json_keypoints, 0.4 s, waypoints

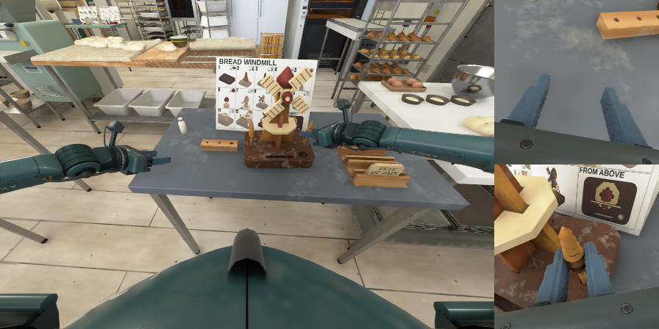R 615 -222 96, 75 45 -49, 51 -86 0, 18. L 516 296 68, 71 -37 -60, -46 -89 0, 56. Base. Head 0 46. Camera 110 0 451, 69 0 -72, 0 -100 0
{"right": {"points": [525.6, -275.8, 154.2, 605.8, -205.9, 95.6, 625.2, -238.4, 95.5]}, "left": {"points": [431.1, 340.2, 139.8, 498.5, 262.2, 67.6, 533.7, 329.8, 67.6]}, "base": [0.0, 0.0, 0.000], "head": [0.000, 0.803]}

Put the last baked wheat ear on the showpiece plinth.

{"right": {"points": [525.7, -276.5, 153.7, 601.0, -200.0, 93.7, 628.5, -246.3, 93.3]}, "left": {"points": [431.3, 340.7, 139.4, 498.5, 262.0, 67.7, 534.4, 329.2, 68.0]}, "base": [0.6, -1.1, 0.000], "head": [-0.001, 0.801]}
